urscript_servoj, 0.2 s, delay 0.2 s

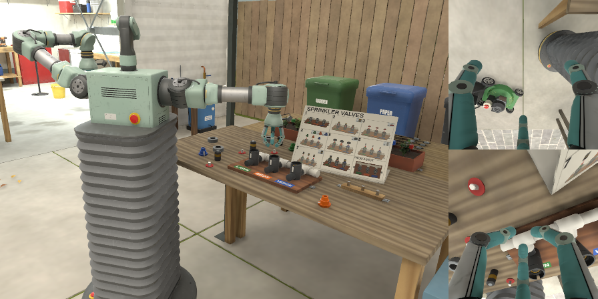R joints 117 87 -126 100 -120 98 -25, 360 -554 96, -1 0 -100, -99 -13 1, 30, tips 0 -23 147, 20 12 147, -20 11 147. L joints -10 117 26 120 -95 108 -86, 334 385 313, 0 0 -100, 0 -100 0, 142, tips 0 82 147, 71 -41 147, -71 -41 147. Torso joints 399. Base. Camera -1358 -730 644, 92 22 -32, 24 -97 2
servoj([2.0446, 1.5234, -2.1988, 1.7383, -2.0997, 1.7087, -0.4396]) # right
rq_move(201) # right
set_thumb([0.000, -0.023, 0.147]) # right
set_index([0.020, 0.012, 0.147]) # right
set_middle([-0.020, 0.011, 0.147]) # right
servoj([-0.1707, 2.0336, 0.4529, 2.0995, -1.6502, 1.8803, -1.5024]) # left
rq_move(0) # left
set_thumb([0.000, 0.082, 0.147]) # left
set_index([0.071, -0.041, 0.147]) # left
set_middle([-0.071, -0.041, 0.147]) # left
set_torso([0.399])
set_base([0.000, 0.000, 0.0000])

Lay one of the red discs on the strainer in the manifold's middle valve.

servoj([1.7210, 1.1584, -2.0870, 1.2725, -1.8152, 1.4555, -0.5477]) # right
rq_move(200) # right
servoj([-0.1655, 2.0305, 0.4511, 2.1032, -1.6517, 1.8829, -1.5016]) # left
set_base([0.000, 0.000, 0.0005])
